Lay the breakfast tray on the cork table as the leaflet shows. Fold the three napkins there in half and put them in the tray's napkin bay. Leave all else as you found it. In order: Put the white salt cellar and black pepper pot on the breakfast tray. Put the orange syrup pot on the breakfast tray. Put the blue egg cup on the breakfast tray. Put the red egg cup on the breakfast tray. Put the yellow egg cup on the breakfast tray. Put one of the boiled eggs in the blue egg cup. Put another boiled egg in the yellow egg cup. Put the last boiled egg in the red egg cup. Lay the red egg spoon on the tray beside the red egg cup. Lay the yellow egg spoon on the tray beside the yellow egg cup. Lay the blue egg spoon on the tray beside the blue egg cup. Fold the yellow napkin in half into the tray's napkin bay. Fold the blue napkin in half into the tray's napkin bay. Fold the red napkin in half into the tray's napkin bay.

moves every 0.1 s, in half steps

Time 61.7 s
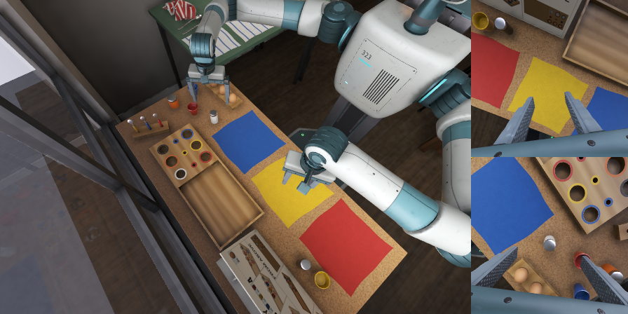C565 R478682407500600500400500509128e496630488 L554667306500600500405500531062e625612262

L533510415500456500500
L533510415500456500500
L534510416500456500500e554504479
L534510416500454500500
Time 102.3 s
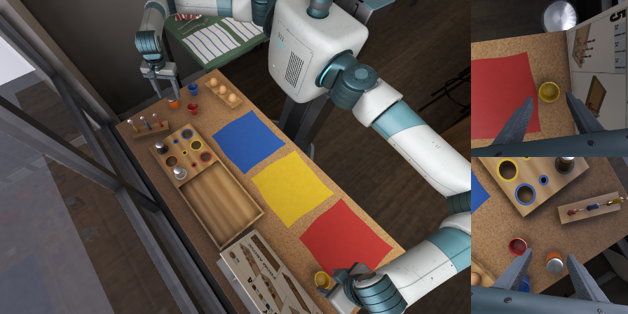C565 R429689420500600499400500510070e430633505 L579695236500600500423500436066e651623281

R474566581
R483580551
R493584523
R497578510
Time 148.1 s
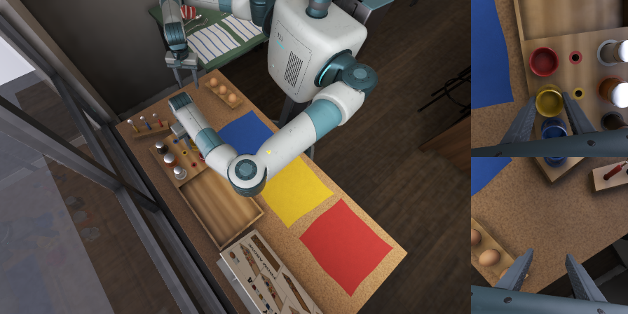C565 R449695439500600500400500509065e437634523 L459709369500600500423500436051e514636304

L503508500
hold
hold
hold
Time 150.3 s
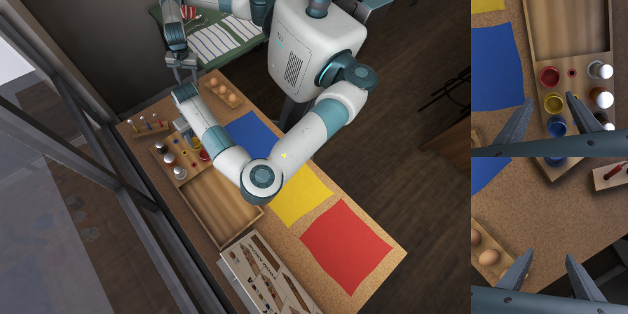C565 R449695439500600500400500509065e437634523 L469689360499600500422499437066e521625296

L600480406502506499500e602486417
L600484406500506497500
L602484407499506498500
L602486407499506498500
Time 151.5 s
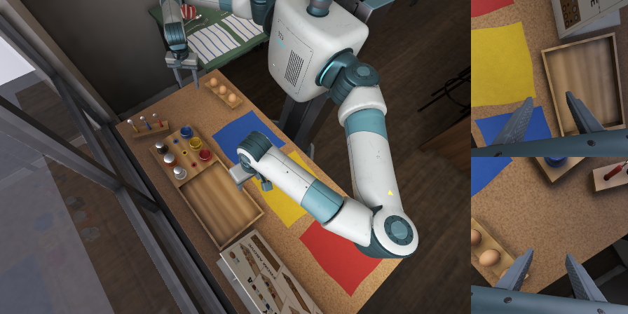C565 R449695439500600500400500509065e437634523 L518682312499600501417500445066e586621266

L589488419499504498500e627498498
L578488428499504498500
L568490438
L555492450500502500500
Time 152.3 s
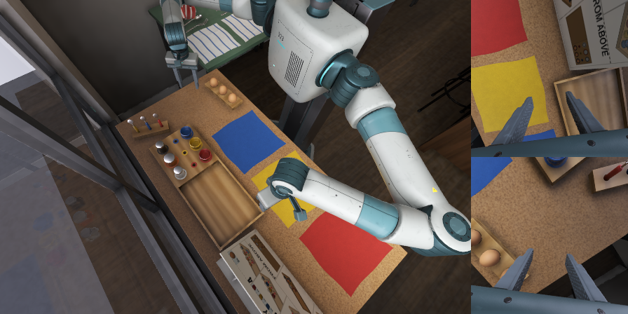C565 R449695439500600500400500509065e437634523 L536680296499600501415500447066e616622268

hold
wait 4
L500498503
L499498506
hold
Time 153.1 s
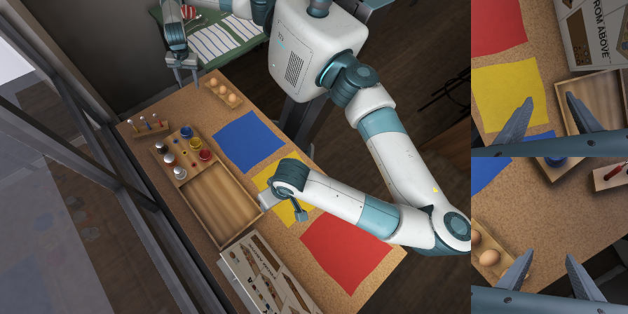C565 R449695439500600500400500509065e437634523 L536680295500600501415500447066e616622268

hold
hold
hold
B496499500
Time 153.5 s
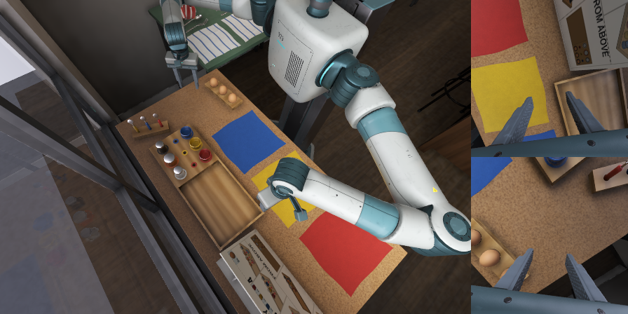C565 R449695439500600500400500509065e437634523 L536680296500600501415500447066e616622268

B485498500
B469496500
B455494500
B447492500
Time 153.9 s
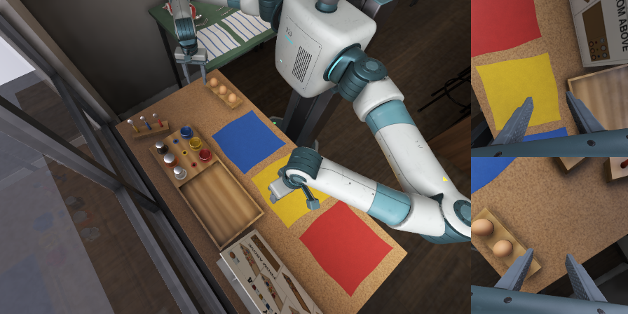C565 R460695448500600500400500509065e447634530 L547680305500600501415500447066e626621275

B446492500
B451493500
B462495500
B477497500
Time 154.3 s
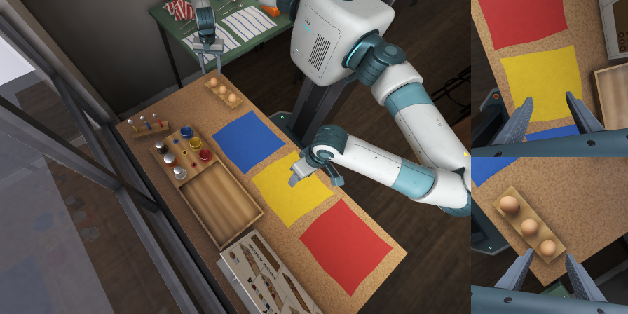C565 R475695461500600499400500509065e463634543 L563680318499600500415500447066e641622288

hold
hold
hold
hold
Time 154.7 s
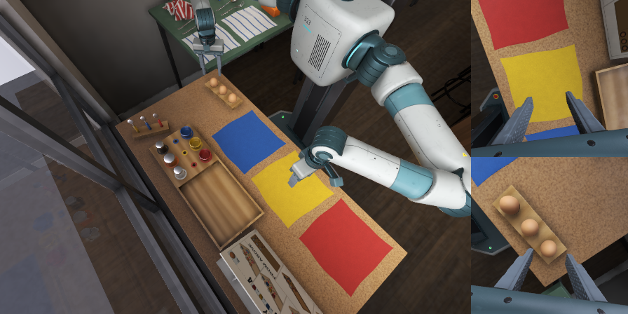C565 R475695460500600500400500509065e464634545 L562681317500600501415500447066e642622290

hold
hold
hold
hold
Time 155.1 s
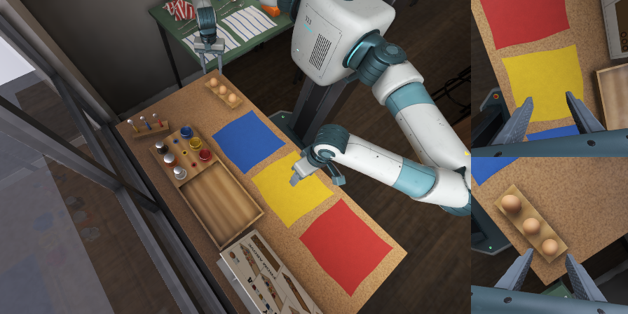C565 R476695461500600500400500509065e464634545 L563680318499600501415500447066e643622290

L500500500
hold
hold
R501508502500500500496
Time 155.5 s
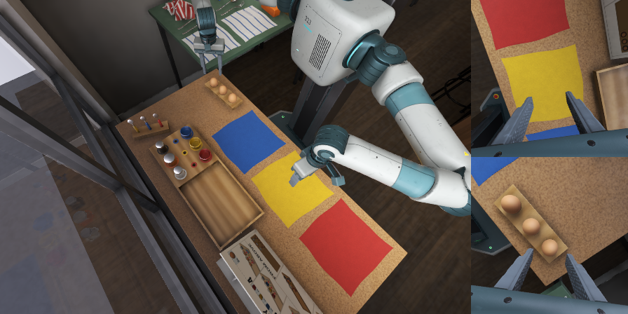C565 R476695461500600500400500509065e464634545 L563680318500600501415500447066e643622290

R501522502
R500542503
R500558503
R500568503
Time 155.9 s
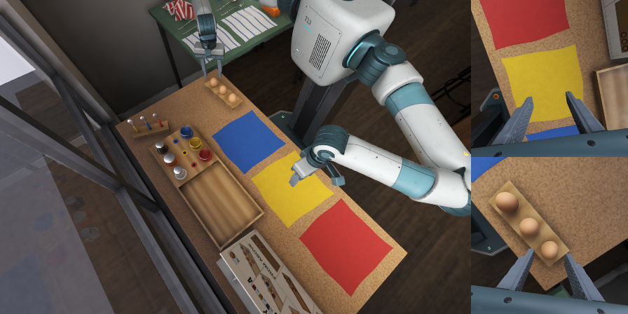C565 R475701461500600500400500509061e465637545 L563680318500600501415500447066e643622290

R501570502
R501560502
R501544502
R500524500
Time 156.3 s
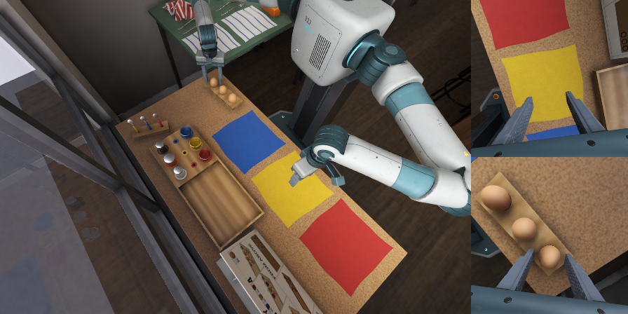C565 R475712461500600500400500509061e466642545 L563680318500600501415500447066e643622290

hold
hold
R501500502
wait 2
R501498502500500500497
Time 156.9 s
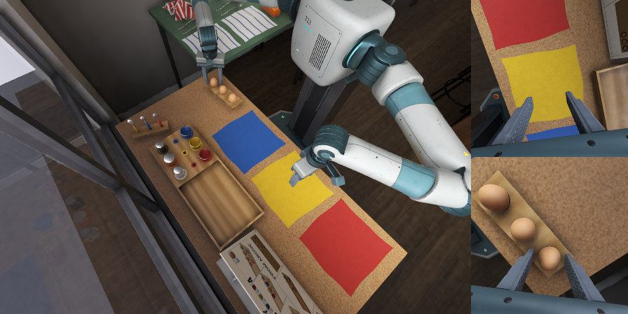C565 R475713461500600500400500509061e466643545 L563680318500600501415500447066e643622290

R501498502500500500496
hold
R501498502500500500497
hold
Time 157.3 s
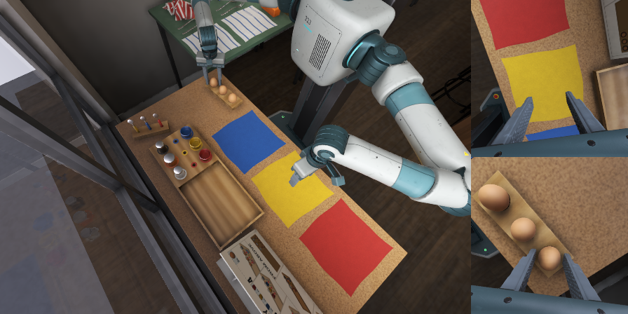C565 R475713461500600500400500509054e466643545 L563680318500600501415500447066e643622290

R501498502500500500497
hold
R501500502500500500497
hold
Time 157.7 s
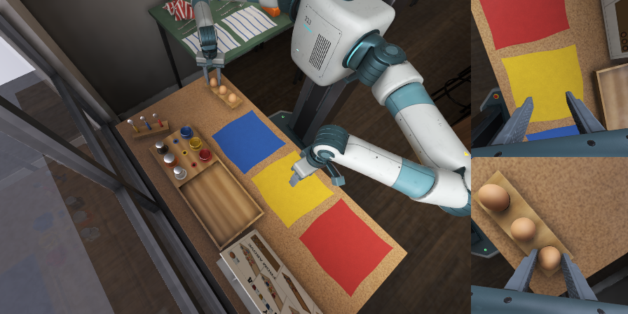C565 R475713461500600500400500509048e466643545 L563680318500600501415500447066e643622290

R501500502500500500497
hold
R502498499500500500497
hold
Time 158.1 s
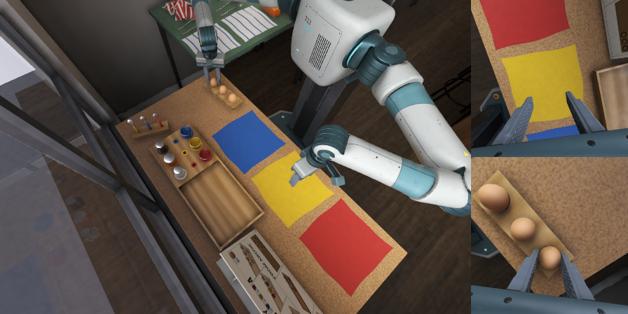C565 R475713461500600500400500509043e466643545 L563680318500600501415500447066e643622290

R500498500498500501497
R501498502
hold
hold
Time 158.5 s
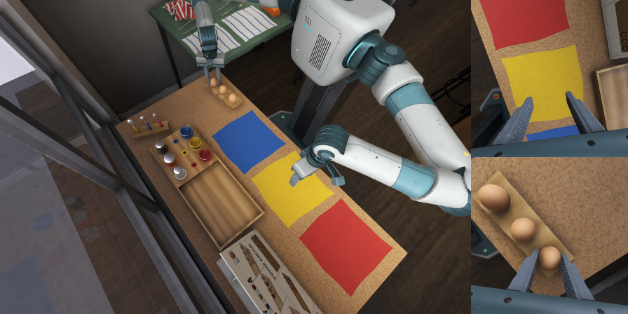C565 R475713461500600499400500509043e466643546 L563680318500600501415500447066e643622290

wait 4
R503498500
hold
hold
hold
R501494502
R501488502
R500476500
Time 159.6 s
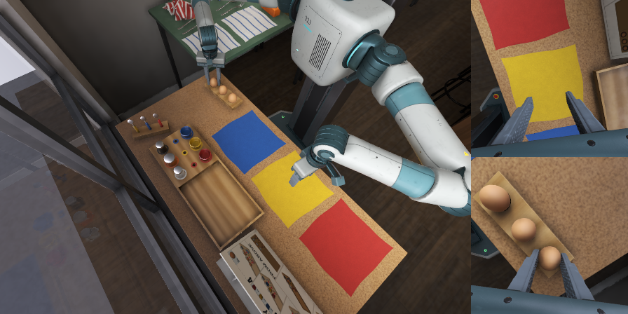C565 R475712461500600499400500509043e466643546 L563680318500600501415500447066e643622290

R500466500
R502452499
R500442497
R495436481
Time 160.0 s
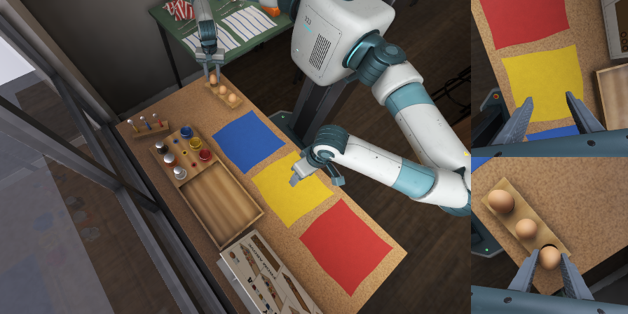C565 R475706461500600499400500509043e465640545 L563680318500600501415500447066e643622290

R487438460
R477454434e466482426
R470472415502500499500
R466484403
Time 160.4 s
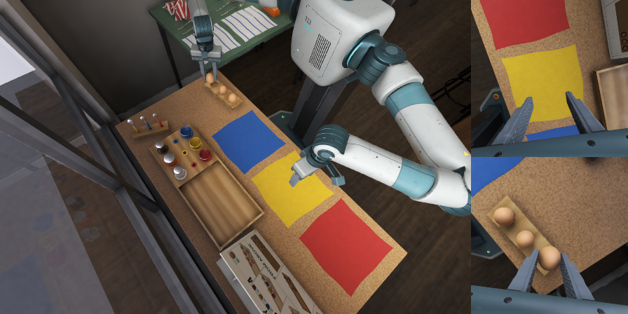C565 R472698451500600500400500509043e460637535 L563680318500600501415500447066e643622290

R464488397
R464490397
R464490397
R464490397
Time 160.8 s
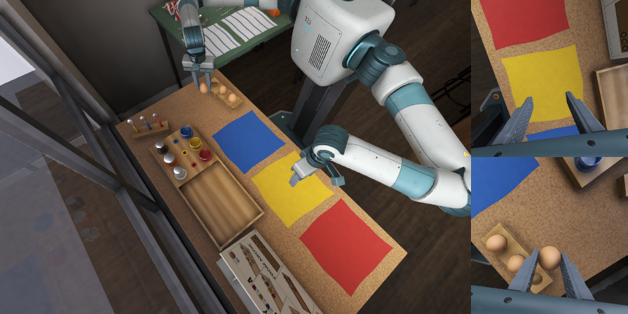C565 R466696434501600500400501509043e455637518 L563680318500600501415500447066e643622290

R464490397
R464490397
R464490397
R464490397
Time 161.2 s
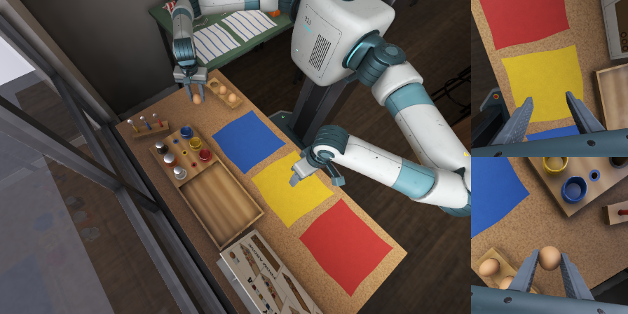C565 R459695416501600501400501509043e453637500 L563680317500600501415500447066e643622290

R463490395
R464492397
R462492398e511486396
R464494404e513482399
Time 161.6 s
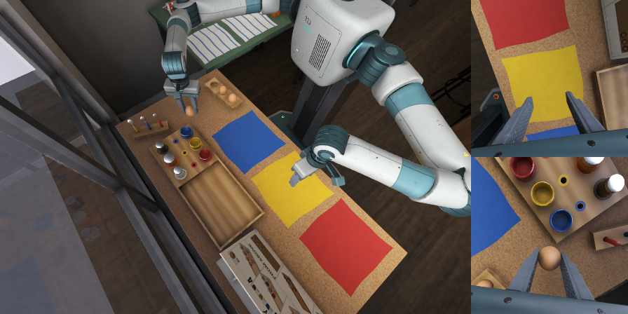C565 R453694399501600501400501509043e454636483 L563680317500600501415500447066e643622290

R468498411e517488407
R474514429
R481530449
R489540473
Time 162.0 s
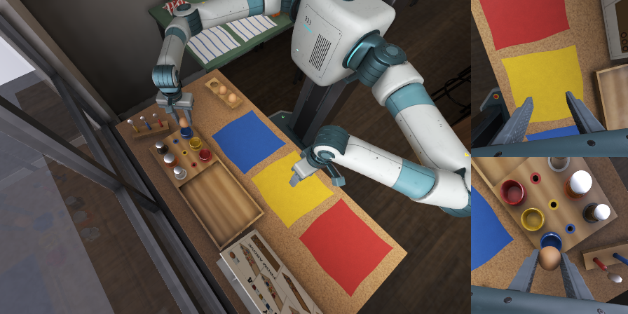C565 R448695386501600501400501509043e457635469 L563680317500600501415500447066e643621290

R494540489
R498530497
R498520501
R501510502
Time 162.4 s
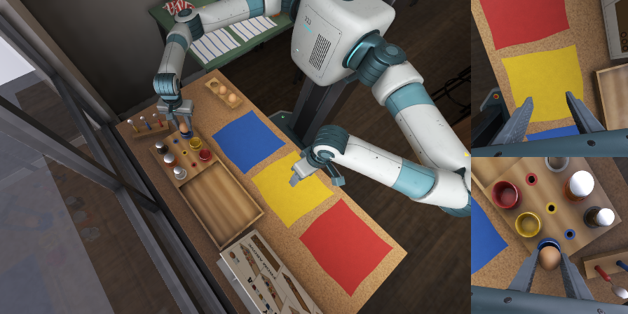C565 R447701384500600500400500509043e457638468 L563680318500600501415500447066e643621290

hold
hold
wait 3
R501498504
hold
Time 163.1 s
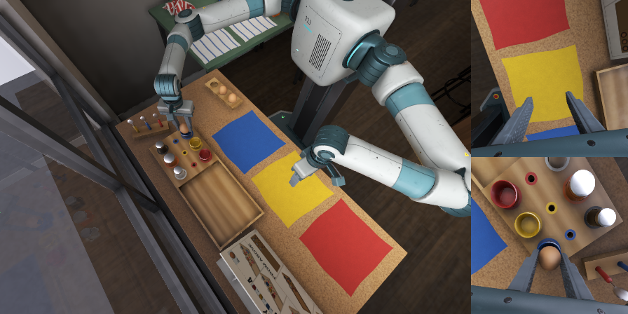C565 R447702384500600500400500509043e458638468 L563680317500600501415500447066e643621290

hold
hold
R502502503
R504506502
R502508503
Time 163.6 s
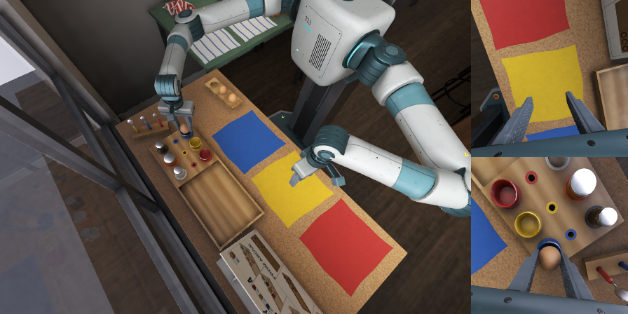C565 R448703384500600500400500509043e457639468 L563680317500600501415500447066e643621290

R501510502
R501510502
R501508502
R501506502
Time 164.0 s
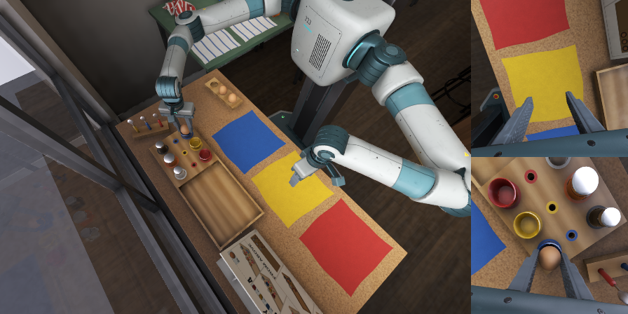C565 R448705384500600500400500509043e458640468 L563680317500600501415500447066e643621290

hold
hold
hold
R501500504500500500519
hold
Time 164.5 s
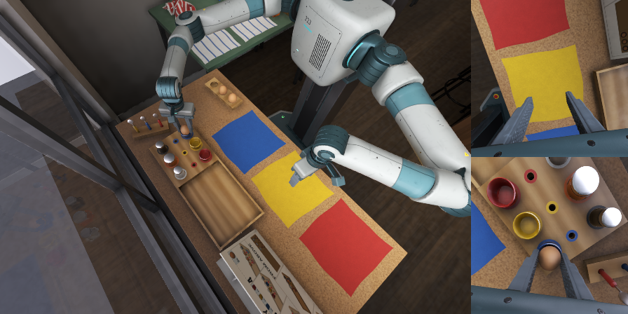C565 R448705384500600500400500509054e458640468 L563680317500600501415500447066e643621290

hold
hold
R501498502
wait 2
R501492502
R500486503
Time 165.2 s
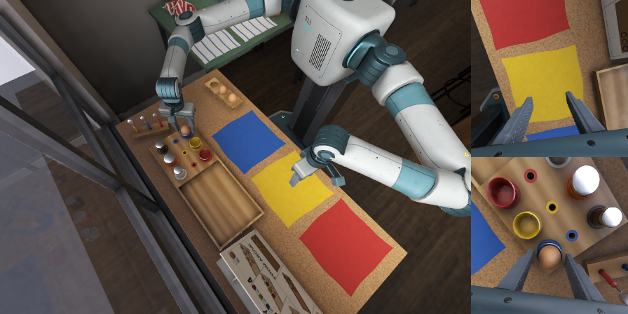C565 R448705384500600500400500509062e458640468 L563680317500600501415500447066e643621290

R501474502
R501462502
R502444503
R506436511
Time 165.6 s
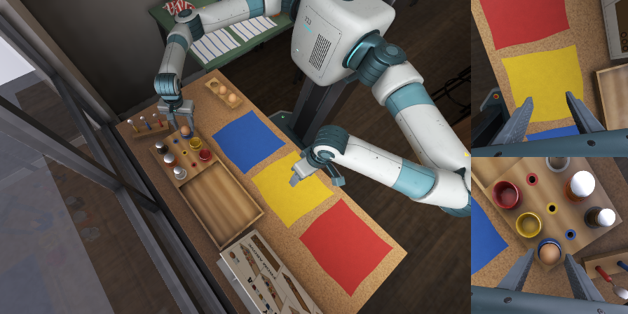C565 R448700383500600500400500509062e457637468 L563680317500600501415500447066e643621290

R520442533e489470526
R535458559e484480552
R549480584
R558496596
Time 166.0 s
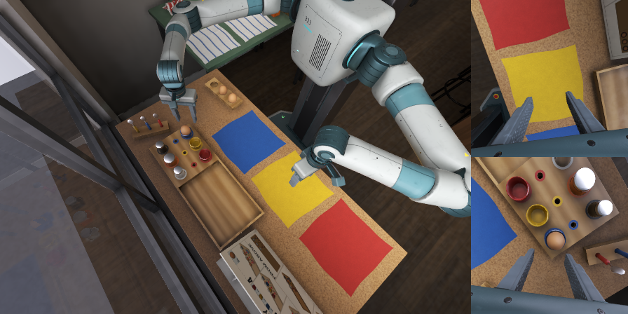C565 R452692391500600500400500509062e455634476 L563680317500600501415500447066e643621290

R563504603
R565506604
R566508606
R566508606
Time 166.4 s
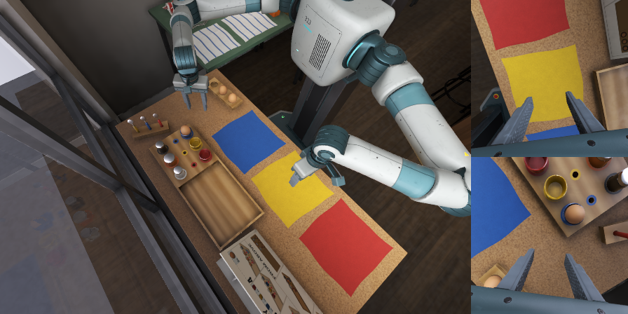C565 R463693407499600499400499509062e453636491 L563680317499600501415500447066e643622290

R566508606
R564508607e504506585
R564508607e507504585
R566508606e508500587
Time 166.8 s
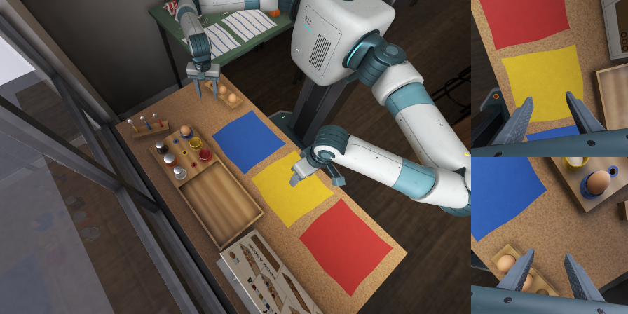C565 R473694424499600499400499509062e454637507 L563680318500600501415500447066e643621290

R566508606
R563512603
R559526593
R549544578
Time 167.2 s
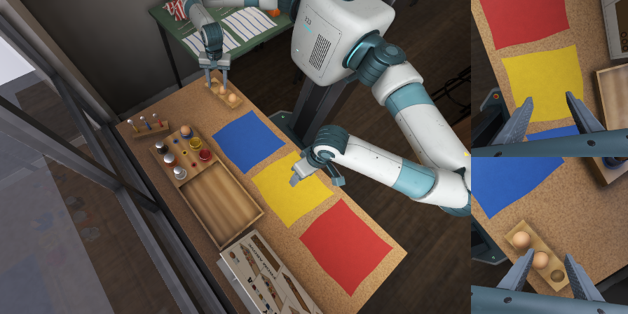C565 R484697441500600499400500509062e456638521 L563680318499600501415500447066e643622290

R533560553
R517568529
R508564511
R504554505
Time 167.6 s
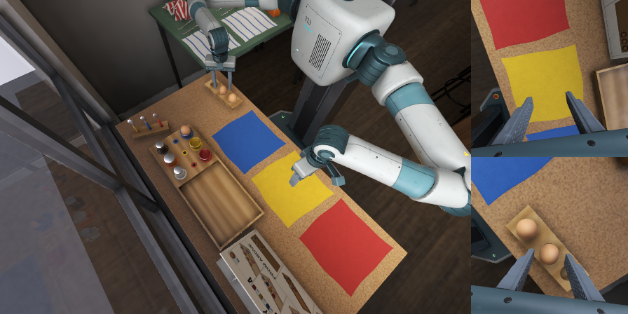C565 R488707448500600500400500509062e459644527 L563680318500600501415500447066e643622290

R502538503
R502524503
R501512502
hold
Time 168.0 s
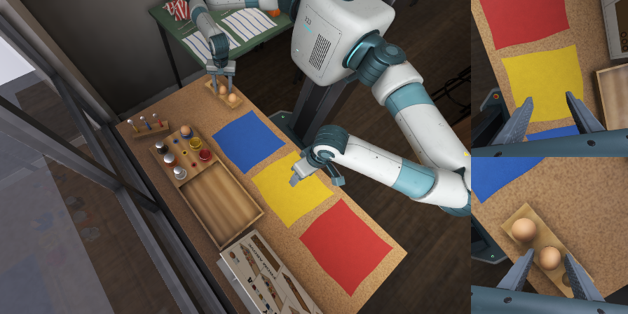C565 R488712448500600500400500509062e460647528 L563680318500600501415500447066e643622290

hold
hold
hold
R501498502500500500497
R501498502500500500496
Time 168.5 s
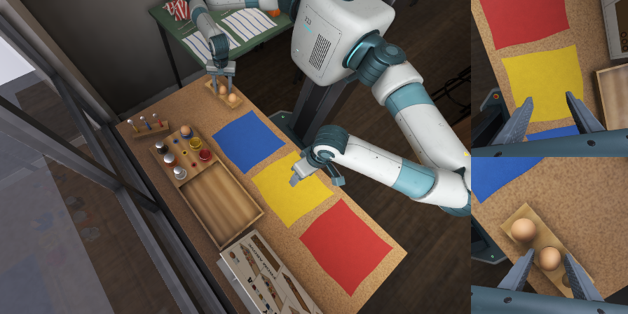C565 R488713448500600500400500509058e460647528 L563680318500600501415500447066e643622290

hold
R501498502500500500497
hold
R501498502498500501497
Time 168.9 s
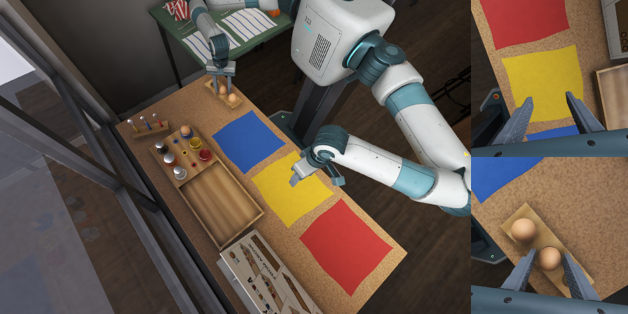C565 R488713448501600500400500509052e460647528 L563680318500600501415500447066e643622290

hold
R501500502500500500497
hold
R501500502500500500497
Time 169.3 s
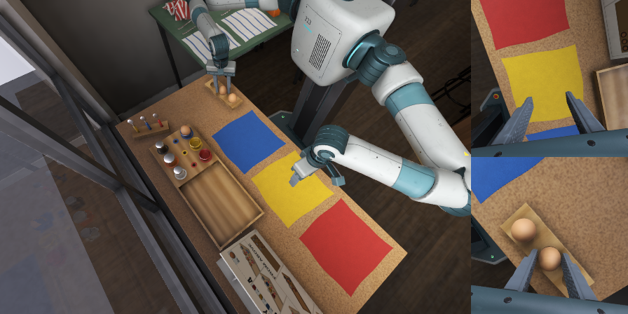C565 R488713448500600500400500509046e460647528 L563680318500600501415500447066e643622290

hold
R501498502500500500497
hold
R500498503500500500497
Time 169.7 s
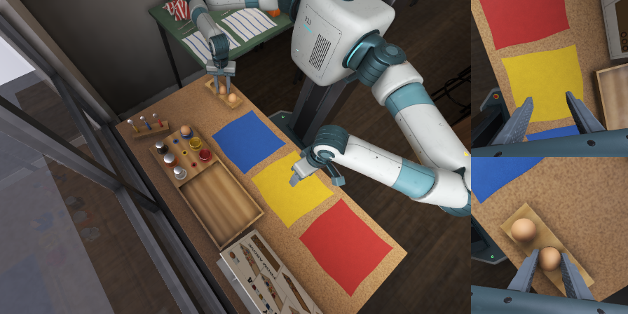C565 R488713448500600500400500509043e460647528 L563680318500600501415500447066e643622290

hold
hold
R501498502
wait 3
R501494502
R501490502
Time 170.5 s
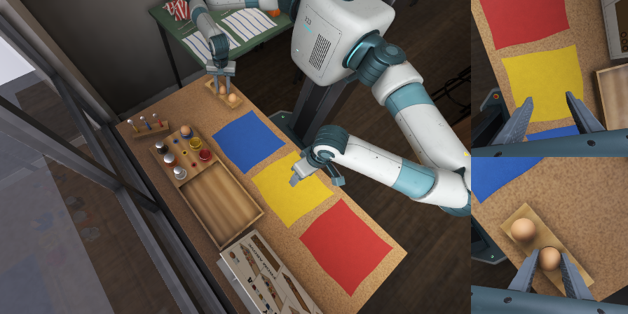C565 R488713448500600500400500509043e460647528 L563680318500600501415500447066e643622290

R501480502
R501470502
R501458502
R502446499
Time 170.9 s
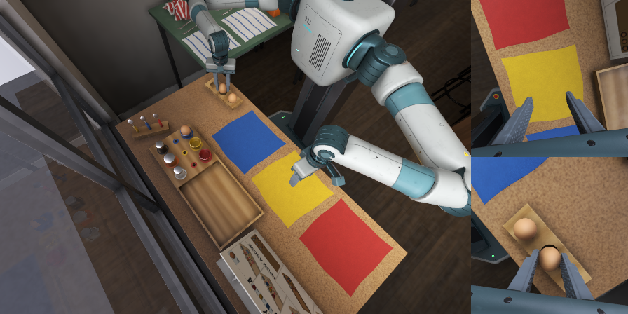C565 R488708448500600500400500509043e459645527 L563680318500600501415500447066e643622290

R497438487
R491436472
R482450446
R474466427
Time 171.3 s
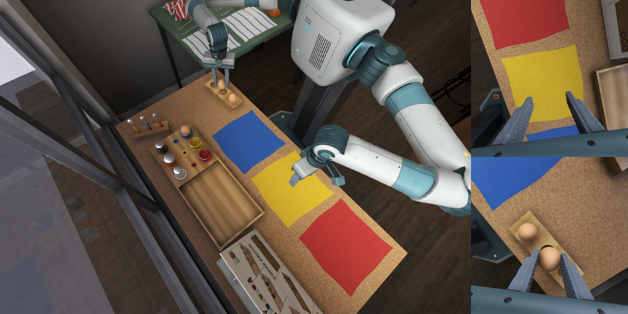C565 R486699444500600500400500509043e457640523 L563680318500600501415500447066e643622290

R469480410
R467486404
R465490401e488492406
R465492401
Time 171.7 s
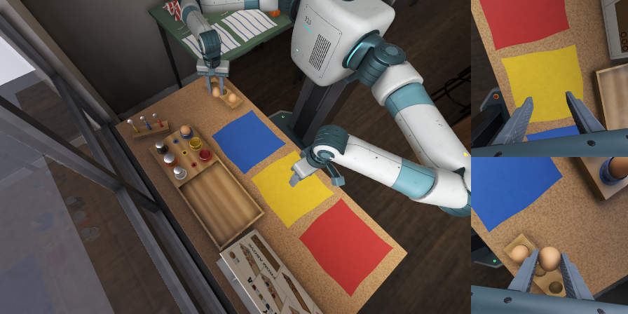C565 R481696428501600501400501509043e454639508 L563680317500600501415500447066e643622290

R465492401
R465492401
R466492403
R465492401
